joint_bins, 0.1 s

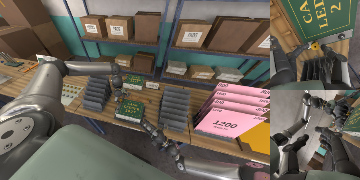R joints 45 29 -126 91 65 37 -143, 344 70 192, 14 90 41, 42 32 -85, 32, tips 0 -27 146, 23 9 146, 0 23 147, -23 23 147. L joints 83 57 -102 102 -74 -7 121, 488 331 115, 0 0 -100, -97 22 0, 32, tips 0 26 145, 23 -101 131, 0 -24 147, -23 -102 129. Torso joints 868. Base. Camera 127 34 752, 60 27 -75, 41 -91 0

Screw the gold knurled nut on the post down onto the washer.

128 128 128 128 128 128 128 64 128 128 128 128 128 128 128 128 128 128 128 128 124 128 133 127 126 127 166 63 128 128 128 128 128 128 128 128 128 128 128 128 128 128 128 128
